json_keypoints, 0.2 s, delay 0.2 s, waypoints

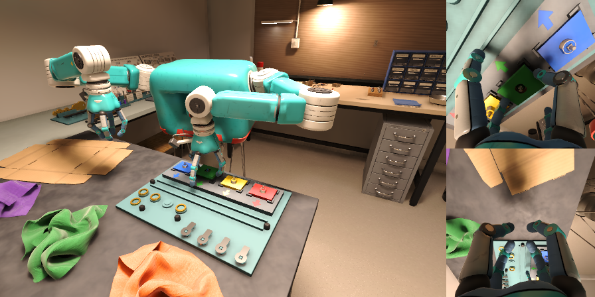R 446 -123 952, 1 -1 -100, -58 82 -1, 33, tips 0 -23 123, 23 0 123, 0 23 123, -23 0 123. L 390 169 848, -3 1 -100, -17 -99 0, 59, tips 0 36 123, 76 0 121, 0 -36 123, -75 0 122. Base. Camera 919 432 1221, -83 -33 -46, -36 93 -3
{"right": {"points": [445.0, -122.4, 1071.8, 461.5, -144.8, 952.2, 431.2, -102.0, 951.5], "thumb": [0.0, -23.2, 123.1], "index": [22.8, 0.0, 123.4], "middle": [0.0, 22.7, 123.4], "ring": [-23.3, 0.0, 123.3]}, "left": {"points": [393.9, 168.2, 968.2, 383.2, 130.3, 848.2, 396.6, 207.7, 848.3], "thumb": [0.0, 36.0, 122.9], "index": [75.5, 0.0, 121.5], "middle": [0.0, -36.0, 122.8], "ring": [-75.3, 0.0, 122.1]}, "base": [0.0, 0.0, 0.000]}

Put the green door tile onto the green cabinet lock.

{"right": {"points": [445.0, -121.9, 1072.0, 461.6, -144.8, 952.4, 431.7, -101.2, 951.6], "thumb": [0.0, -23.1, 123.1], "index": [23.1, 0.0, 123.5], "middle": [0.0, 23.1, 123.5], "ring": [-23.1, 0.0, 123.5]}, "left": {"points": [393.3, 170.5, 958.6, 384.6, 138.3, 838.9, 395.1, 201.9, 838.4], "thumb": [0.0, 22.9, 119.8], "index": [75.6, 0.0, 121.4], "middle": [0.0, -16.7, 117.7], "ring": [-75.9, 0.0, 121.7]}, "base": [-0.9, 0.0, 0.000]}
